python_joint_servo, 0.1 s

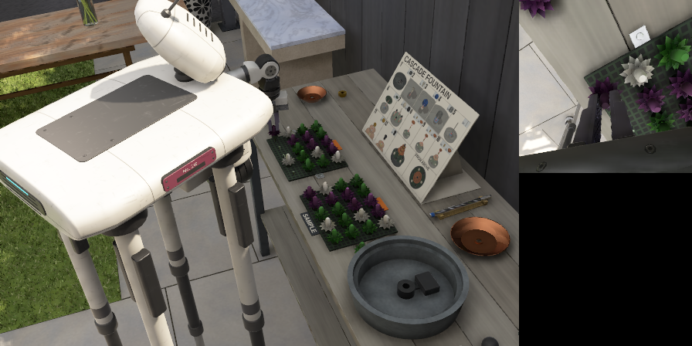R joints -86 93 84 112 84 94 110, 639 226 888, 0 -1 -100, 69 -72 1, 12. Torso joints 574. Base. Camera -524 -981 1959, 53 60 -60, 69 -72 -10
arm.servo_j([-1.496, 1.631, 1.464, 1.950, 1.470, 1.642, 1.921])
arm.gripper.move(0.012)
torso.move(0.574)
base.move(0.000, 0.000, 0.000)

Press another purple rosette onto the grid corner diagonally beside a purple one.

arm.servo_j([-1.497, 1.620, 1.482, 1.951, 1.487, 1.630, 1.922])
arm.gripper.move(0.000)
